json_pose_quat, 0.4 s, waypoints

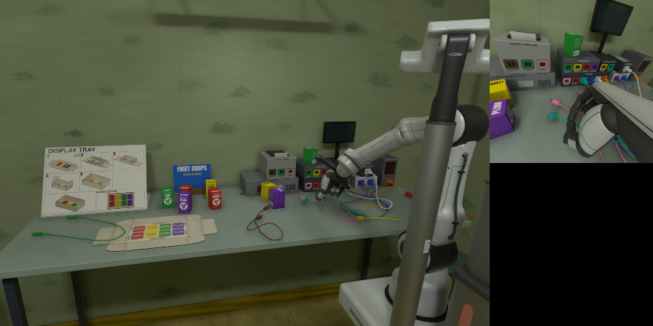R 591 79 871, 24 35 -91, 83 -56 0, 0, tips 25 59 155, 29 74 157, 9 64 89, -14 61 79, -31 60 72. Base. Camera -563 670 1391, 94 -21 -27, -21 -98 1
{"arm": {"position": [0.591, 0.079, 0.871], "rotation": [0.101, -0.861, -0.459, -0.192], "gripper": 0.000, "thumb": [0.025, 0.059, 0.155], "index": [0.029, 0.074, 0.157], "middle": [0.009, 0.064, 0.089], "ring": [-0.014, 0.061, 0.079], "little": [-0.031, 0.060, 0.072]}, "base": [0.000, 0.000, 0.000]}

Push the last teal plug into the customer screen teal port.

{"arm": {"position": [0.578, 0.079, 0.845], "rotation": [0.100, -0.862, -0.457, -0.193], "thumb": [0.026, 0.074, 0.146], "index": [0.029, 0.058, 0.147], "ring": [-0.014, 0.062, 0.079], "little": [-0.030, 0.059, 0.072]}}
